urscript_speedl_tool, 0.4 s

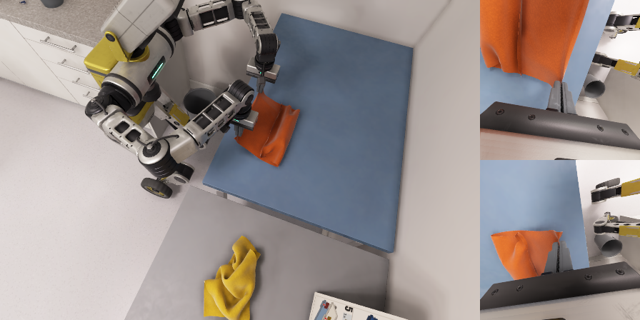R 22 779 489, 0 100 0, -93 0 37, 2. L 106 780 692, 0 100 -1, -93 0 37, 2. Base. Camera 1719, 3 90 44, 100 -3 0

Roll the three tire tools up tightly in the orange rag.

speedl(in_tool([0.002, -0.149, -0.126, 0.14, 0.01, 0.00]), a=5) # right
rq_move(255) # right
speedl(in_tool([-0.002, -0.147, -0.123, 0.15, -0.02, 0.00]), a=5) # left
rq_move(255) # left
set_base([0.000, 0.000, 0.000])
